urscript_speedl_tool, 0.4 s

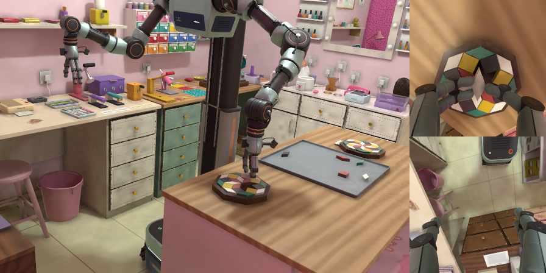R -570 388 1765, 0 100 0, 62 0 -79, 126, tips 0 -75 146, 12 74 147, -12 74 147. L 204 566 1251, 0 100 0, 9 0 -100, 16, tips 0 19 130, 12 -14 131, -12 -14 131. Base. Camera 629, 3 33 94, 100 -8 0

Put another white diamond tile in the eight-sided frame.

speedl(in_tool([0.000, 0.002, 0.000, 0.00, 0.00, 0.00]), a=5) # right
rq_move(0) # right
set_thumb([0.000, 0.000, 0.000]) # right
set_index([0.000, 0.000, 0.000]) # right
set_middle([0.000, 0.000, 0.000]) # right
speedl(in_tool([0.001, 0.001, 0.000, 0.00, 0.00, 0.00]), a=5) # left
rq_move(253) # left
set_thumb([0.000, 0.000, 0.000]) # left
set_index([0.000, 0.000, 0.000]) # left
set_middle([0.000, 0.000, 0.000]) # left
set_base([-0.003, 0.001, 0.002])
